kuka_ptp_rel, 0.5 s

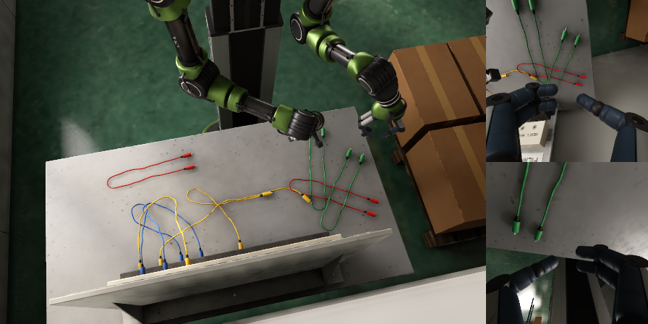R joints -52 1 93 41 -83 128, 243 134 949, -26 -9 -96, 32 -95 0, 24, tips 0 -21 130, 12 20 130, -12 20 131. L joints 14 -21 140 -25 -84 -124, 371 320 1101, 24 -10 -97, 34 94 -1, 25, tips 0 22 129, 12 -20 130, -12 -20 130. Torso joints 807. Base. Camera 800 -183 2153, -37 7 -93, 19 98 0

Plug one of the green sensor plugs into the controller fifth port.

R: PTP_REL {A1 -6.28, A2 -1.91, A3 0.25, A4 -10.12, A5 17.41, A6 21.46}
R: GRIP(23.9)
L: GRIP(24.6)
